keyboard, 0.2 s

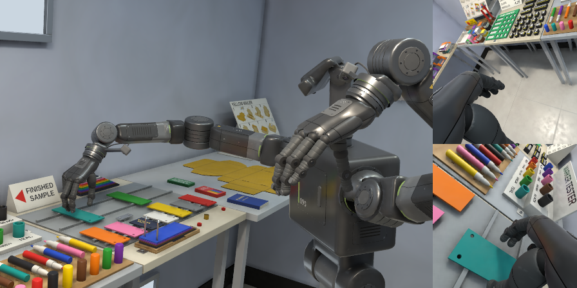R -348 510 1509, 0 100 -1, -50 -1 -87, 61, tips 15 8 124, 24 85 125, 6 85 125, -10 41 66, -21 39 60. L 169 202 793, 0 100 0, 95 0 31, 96, tips 15 12 123, 21 -106 124, 4 -106 125, -13 -107 122, -28 -104 102. Base. Camera 556, 2 19 98, 100 -10 0

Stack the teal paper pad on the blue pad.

R> d1 f12 x1
